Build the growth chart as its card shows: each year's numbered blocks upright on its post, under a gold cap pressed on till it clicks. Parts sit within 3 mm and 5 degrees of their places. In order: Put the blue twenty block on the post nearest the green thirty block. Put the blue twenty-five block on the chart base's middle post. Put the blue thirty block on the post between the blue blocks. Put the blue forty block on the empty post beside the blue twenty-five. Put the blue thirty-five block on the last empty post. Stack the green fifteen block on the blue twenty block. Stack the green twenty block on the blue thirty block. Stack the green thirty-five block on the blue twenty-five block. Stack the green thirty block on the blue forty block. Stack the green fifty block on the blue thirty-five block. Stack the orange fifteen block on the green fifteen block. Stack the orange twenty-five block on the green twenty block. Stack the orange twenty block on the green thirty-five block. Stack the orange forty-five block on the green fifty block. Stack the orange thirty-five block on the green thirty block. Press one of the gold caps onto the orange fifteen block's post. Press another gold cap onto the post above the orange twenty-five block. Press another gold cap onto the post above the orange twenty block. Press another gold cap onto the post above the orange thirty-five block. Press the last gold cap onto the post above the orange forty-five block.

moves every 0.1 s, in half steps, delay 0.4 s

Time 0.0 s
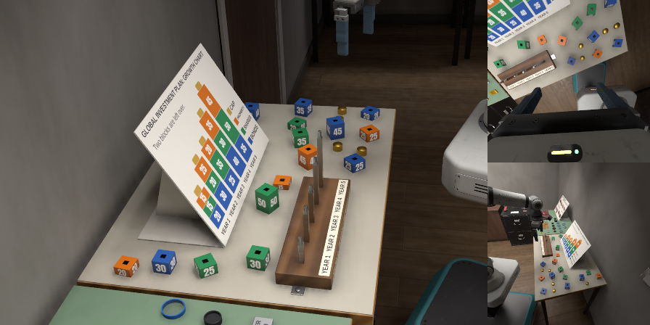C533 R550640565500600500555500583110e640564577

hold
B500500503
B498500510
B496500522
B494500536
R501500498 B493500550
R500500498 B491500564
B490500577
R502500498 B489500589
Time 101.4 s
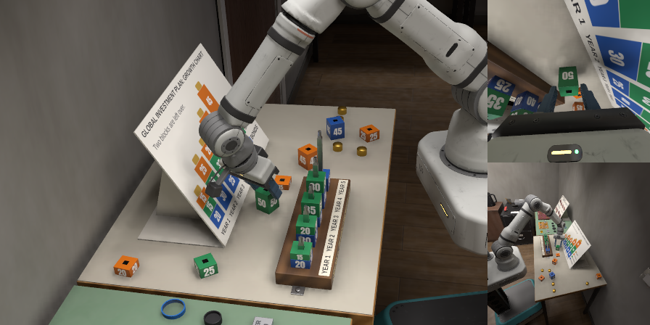C533 R499710537533587537424501565046e543594530

R500500500500500500460
R500500500500500500460
R500500500500500500464
hold
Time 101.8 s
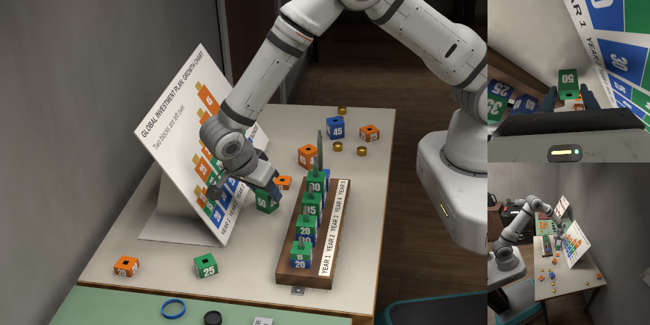C533 R498711537533587537424501565046e543595530

hold
hold
hold
hold
hold
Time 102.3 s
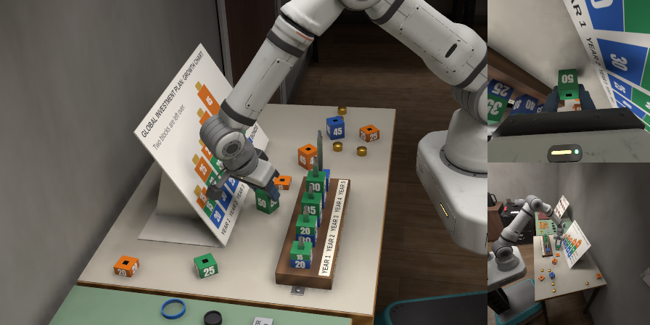C533 R498711536532587537424500565035e543595530

hold
R500478500
R502452501500502500500
R508416501500508500500
R516392502500516500500
R528380505500528500500
R540382508500538500500
R551394508501550498500
R557404508501558498500
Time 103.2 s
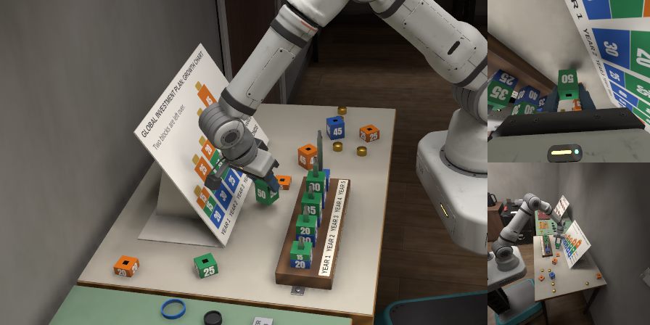C533 R499703537533587537425500567035e547591531

R561418510501564498500
R565430511501568498500
R567446510499572497500
R565458509499572497500
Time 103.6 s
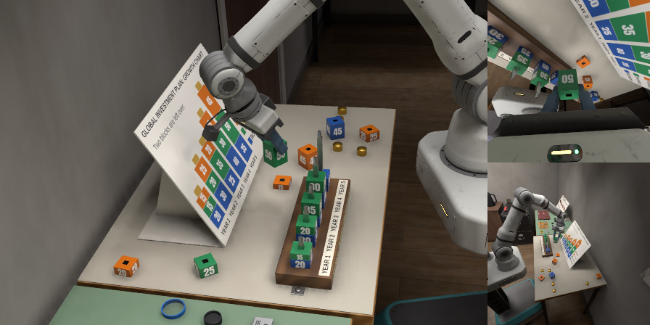C533 R506680538540587527444500583035e560580537

R559478509500564500500
R547498506500552500500
R529516503500532500500
R512522503501516498500
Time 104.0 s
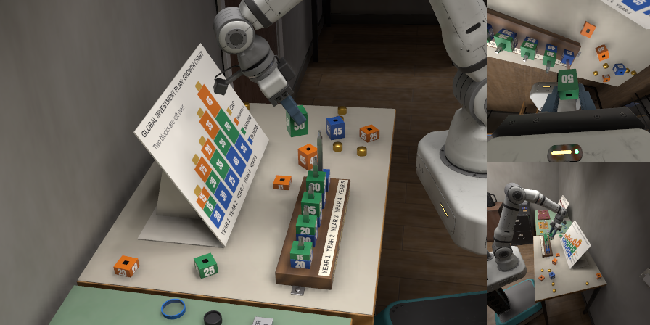C533 R519665540549587506486500599035e572573543

R502520501
R500514500500500500500
hold
hold
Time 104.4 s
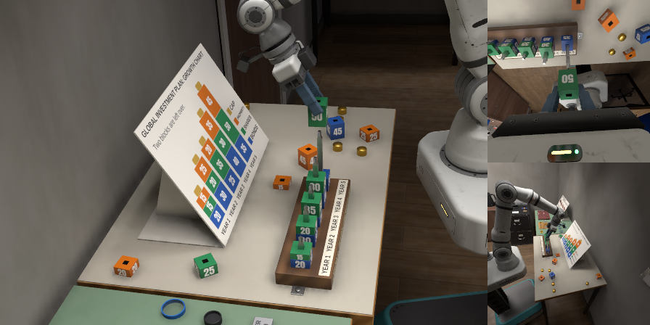C533 R529664541548587488523501597035e582569547

hold
R500504500
R500510500
R500514500
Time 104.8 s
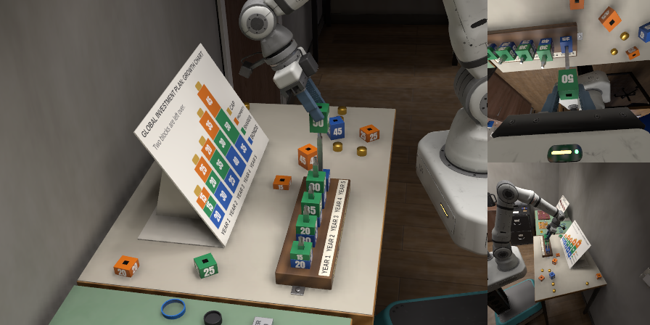C533 R529667541548587487525501597035e580569548

R500516500
R502522501
R500530500
R500546500
R500562500
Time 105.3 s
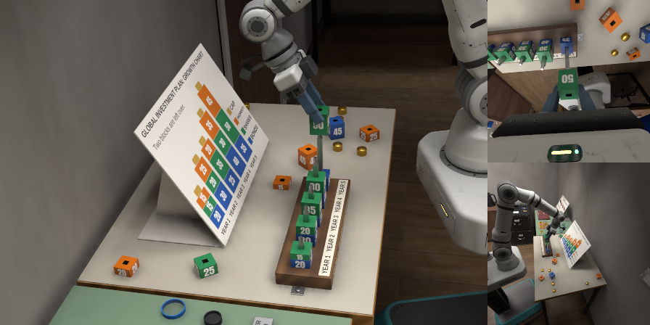C533 R529669541548587487524501597035e579570548

R500576500
R502582501
R502574501
R500556500
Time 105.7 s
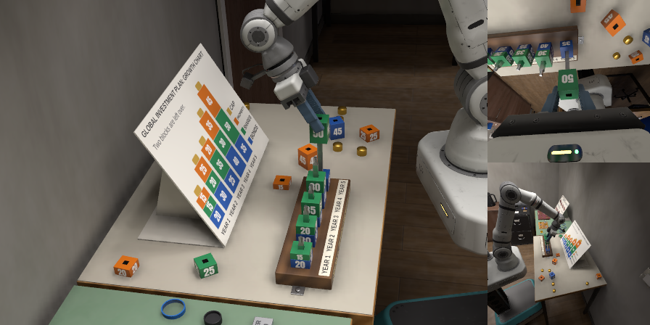C533 R529675541548587487524501597035e576571548

R501534498
R501518498499500502515
R500508500499500502511
hold
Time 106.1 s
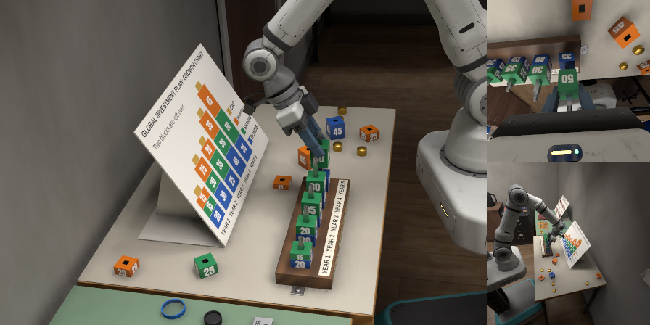C533 R529690541548587487525501597035e567575548

hold
hold
hold
hold
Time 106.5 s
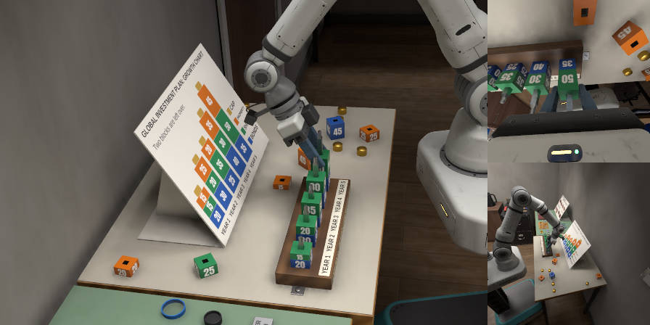C533 R529695541547587487524501597043e564577548

hold
R502478501
R502452501
R500420500
R498404499
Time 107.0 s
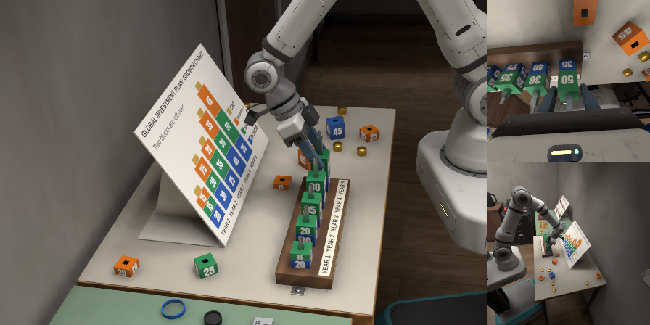C533 R529695541547587487525501597046e564577548

R491412507
R479436515
R455478531
R434518545499502497500
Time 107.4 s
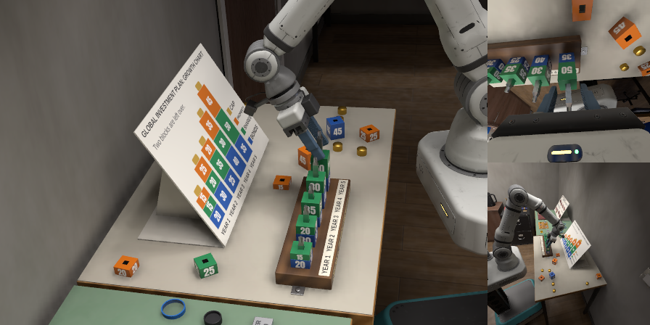C533 R529687541547587487525501597046e569574548

R427564552
R429596553501502498500
R445616540
R461620527
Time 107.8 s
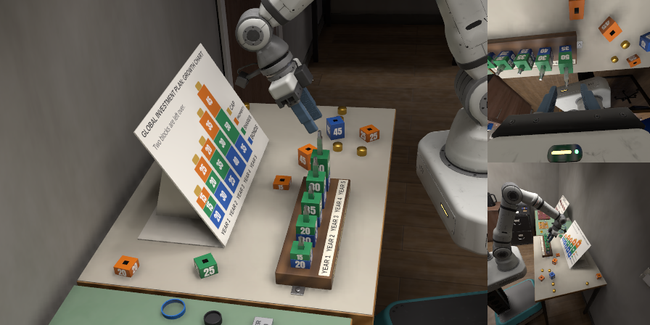C533 R525674544547587487525501597046e574572549

R479602513
R491576505
R497544501
R500524500
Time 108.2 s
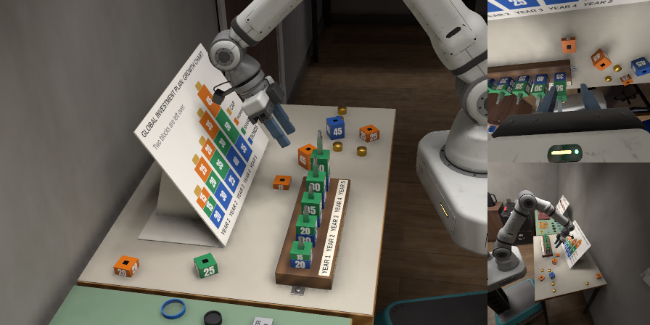C533 R511690554549586486526501597046e555583554

R500510500
hold
hold
hold
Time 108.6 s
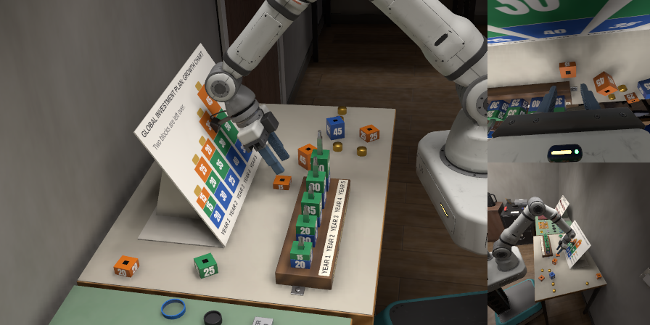C533 R508706556548586486526501597046e545591556

R500516500
R500532500500498500500
R500542500
R500538500
R502528501
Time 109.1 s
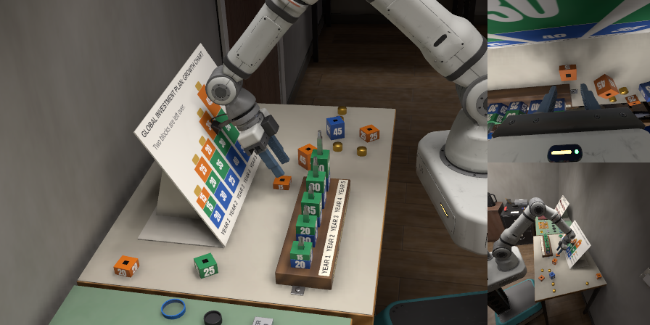C533 R508708556548587487526501597046e545592556

R500518500
R500508500
hold
hold
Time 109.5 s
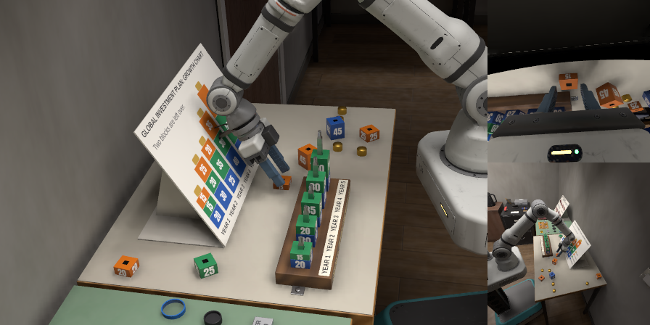C533 R508715556548587487525501597046e541596556

R500498500500500500460
R500500500500500500460
R500500500500500500460
R502500501500500500460
R502498501500500500490
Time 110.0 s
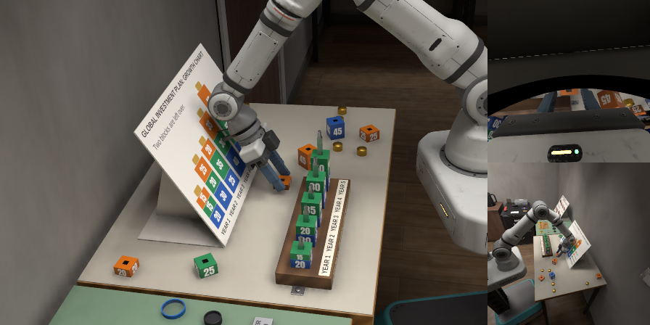C533 R508717556548587487525501597046e540597556

R500498500500500500490
R500500500500500500490
hold
hold
